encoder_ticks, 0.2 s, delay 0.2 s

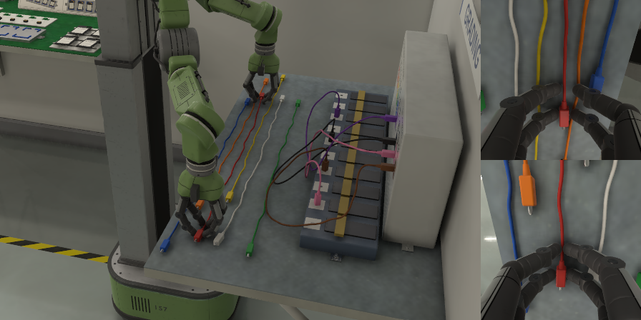R joints 64 -10 38 63 35 -110 -27, 251 -546 15, 0 -1 -100, 100 -1 0, 1, tips 18 -6 147, 18 11 147, -18 14 147, -18 -14 147. L joints -31 -46 42 93 34 -108 69, 256 90 16, 0 0 -100, -100 -5 0, 13, tips 18 21 146, 18 -7 147, -18 -9 147, -18 21 147. Torso joints 831. Base. Camera 536 -1453 816, -18 81 -55, 97 23 2
2771,1930,2484,2760,2446,801,1736,1,18,-6,147,18,11,147,-18,14,147,-18,-14,147,1693,1523,2528,3103,2440,819,2829,13,18,21,146,18,-7,147,-18,-9,147,-18,21,147,831,0,0,2048

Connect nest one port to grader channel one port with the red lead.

2770,1932,2481,2757,2444,804,1737,0,18,0,147,18,3,147,-18,13,146,-18,-14,147,1690,1525,2523,3101,2433,829,2827,3,18,19,145,18,4,144,-18,1,144,-18,14,145,830,0,0,2048
